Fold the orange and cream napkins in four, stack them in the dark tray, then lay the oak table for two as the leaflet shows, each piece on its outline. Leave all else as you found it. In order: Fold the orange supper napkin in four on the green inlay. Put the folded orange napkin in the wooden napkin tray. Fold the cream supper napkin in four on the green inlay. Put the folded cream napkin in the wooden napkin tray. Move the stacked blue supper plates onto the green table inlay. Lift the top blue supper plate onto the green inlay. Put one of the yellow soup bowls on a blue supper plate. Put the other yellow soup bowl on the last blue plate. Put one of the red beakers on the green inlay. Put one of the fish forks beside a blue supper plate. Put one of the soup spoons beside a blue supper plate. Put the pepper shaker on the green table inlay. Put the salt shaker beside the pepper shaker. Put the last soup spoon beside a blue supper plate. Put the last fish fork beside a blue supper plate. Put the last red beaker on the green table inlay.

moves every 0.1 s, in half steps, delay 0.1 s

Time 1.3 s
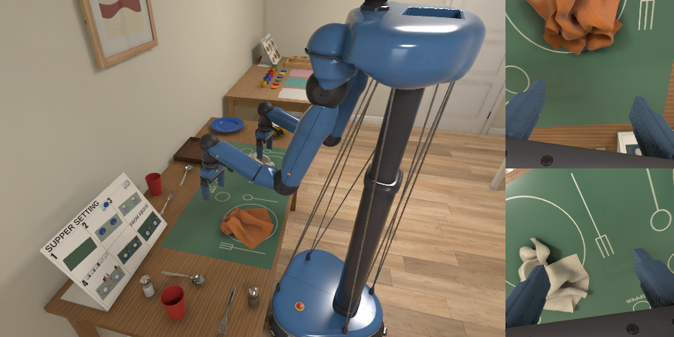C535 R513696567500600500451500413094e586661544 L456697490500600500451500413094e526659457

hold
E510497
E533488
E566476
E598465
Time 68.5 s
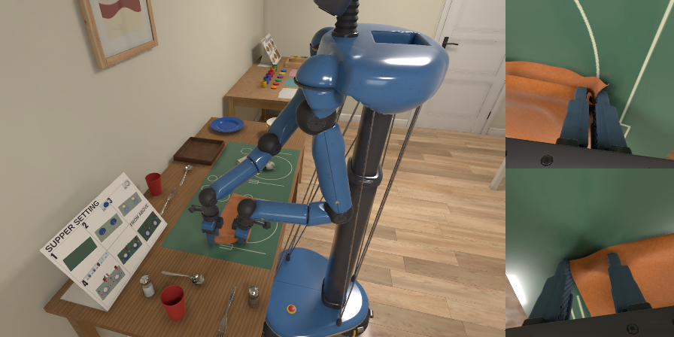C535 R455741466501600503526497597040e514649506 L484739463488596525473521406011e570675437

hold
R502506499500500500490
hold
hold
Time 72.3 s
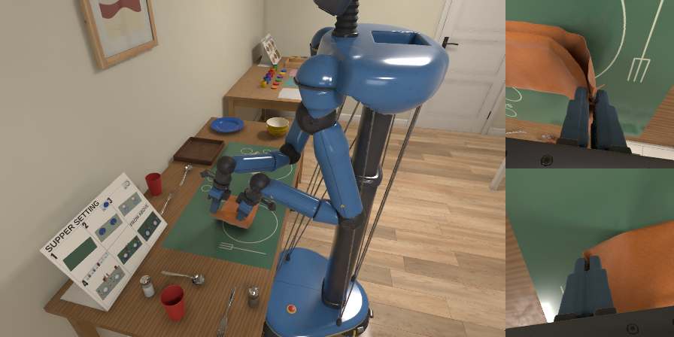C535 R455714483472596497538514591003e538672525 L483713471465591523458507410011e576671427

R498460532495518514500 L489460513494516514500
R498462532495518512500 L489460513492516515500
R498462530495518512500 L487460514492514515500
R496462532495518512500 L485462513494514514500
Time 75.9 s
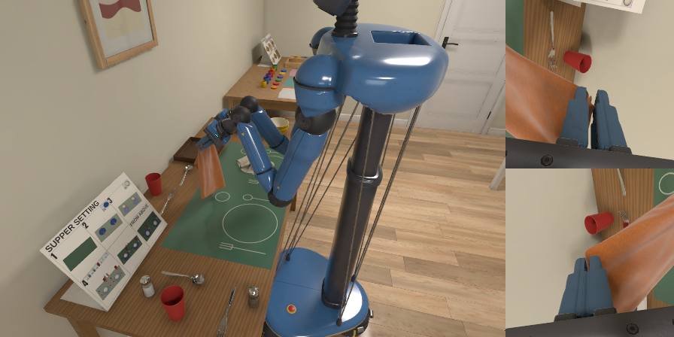C535 R450653537426564520562576483003e544676539 L442652508426564520438423517011e522676460

R502498499
L502500499
hold
R500500500
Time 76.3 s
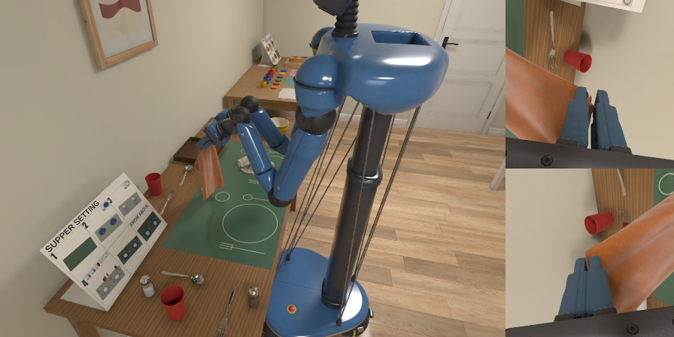C535 R451653537426564520562577483003e544676539 L442652508426564520438423517011e522676460

hold
hold
hold
hold
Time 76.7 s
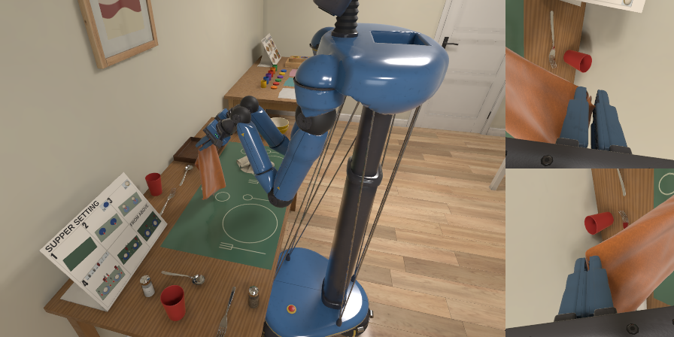C535 R451653537426564520562577483003e544676539 L443652508426564520438423517011e522676460

hold
hold
hold
hold
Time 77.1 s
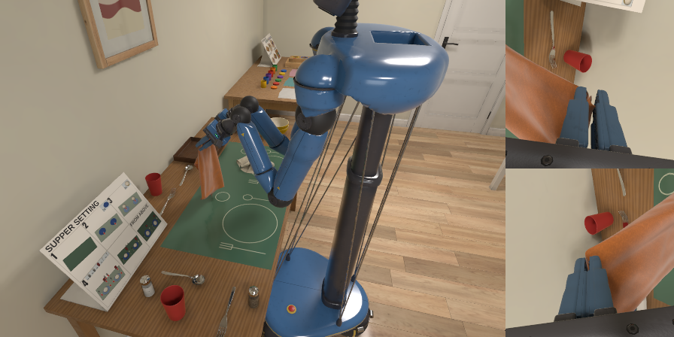C535 R451653537426564520562577483003e545676539 L443652508426564520438423517011e522676460

hold
hold
hold
hold
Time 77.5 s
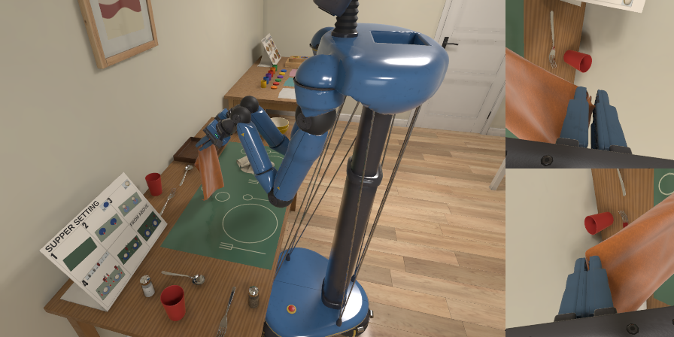C535 R451653537426564520562577483003e545676539 L443652508426564520438423517011e522676460

hold
hold
hold
hold
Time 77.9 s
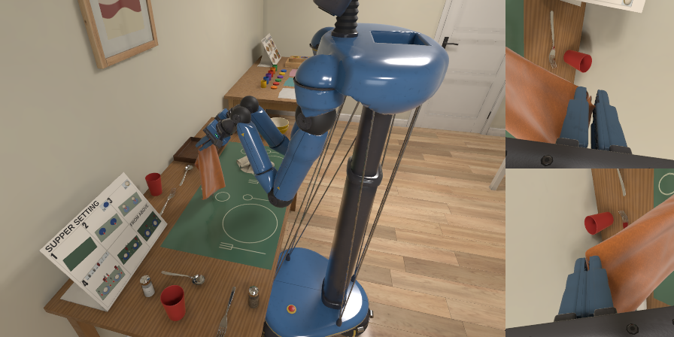C535 R451653537426564520562577483003e545676539 L443652508426564520438423517011e522676460

hold
hold
hold
hold
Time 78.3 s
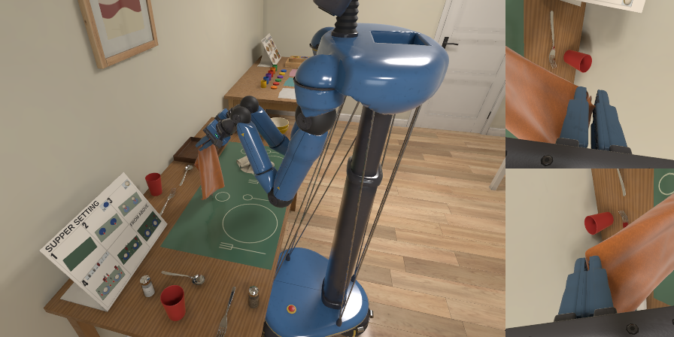C535 R451653537426564520562577483003e545676539 L443652508426564520438423517011e522676460

hold
hold
hold
R492504502 L492504502499500498500
R483510505 L483512505
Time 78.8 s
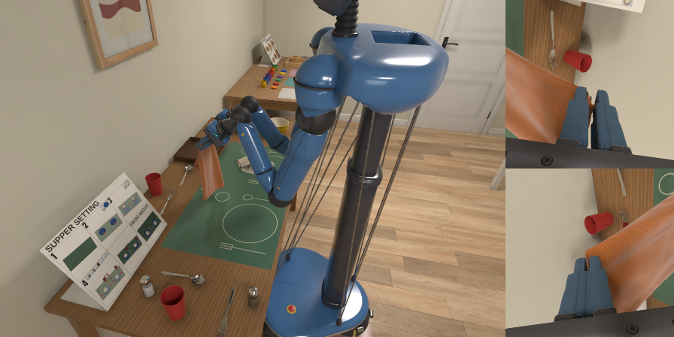C535 R450653537426564520562577483003e545676539 L442652508426564520438423517011e522676460

R473520507497500497500 L473522507499500496500
R465528508496500495500 L465532510499500496500
R467534507499500496500 L469538509498500494500
R476536504499500496500 L477540506498500494500
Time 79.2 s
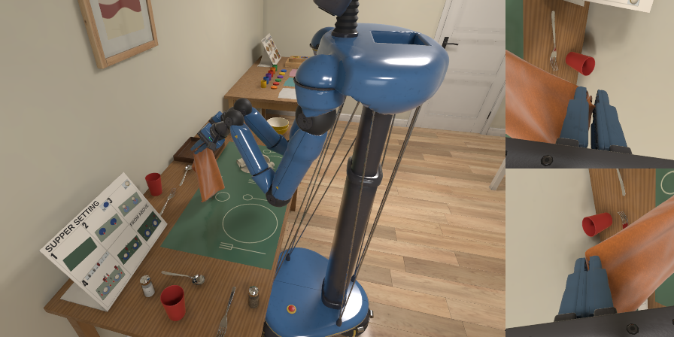C535 R444658539428567519564575482003e542675539 L436658510428567519436425518011e520675460

R486538502498500494500 L487540504498500494500
R496538501498500494500 L498540501498500494500
R510542497498500492500 L510542497498500492500
R519544495498500492500 L517544495498500492500
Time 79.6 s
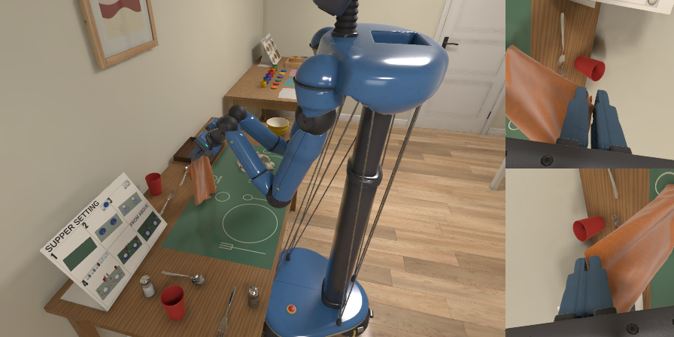C535 R441667539431570518567571482003e543676540 L434667510431570518432429518011e521676459

R525546493498500492500 L525546493497500490500
R527544493497500490500 L529544492497500490500
R529542492497500490500 L529542492497500490500
R530540490497500490500 L529540492497500490500
